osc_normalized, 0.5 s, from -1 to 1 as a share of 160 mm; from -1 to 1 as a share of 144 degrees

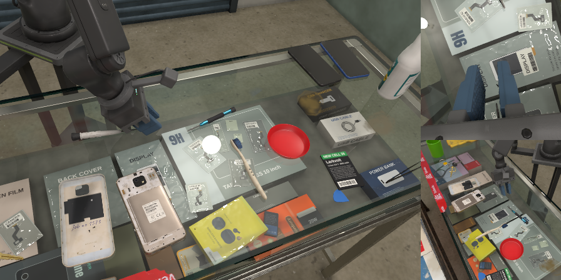R 377 -171 20, 41 31 -86, 61 -79 0, 18. Camera 609 -551 537, -16 60 -79, 92 38 10

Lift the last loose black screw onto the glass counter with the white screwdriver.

[-0.264, -0.206, 0.043, 0.067, -0.087, -0.001, 0.50]
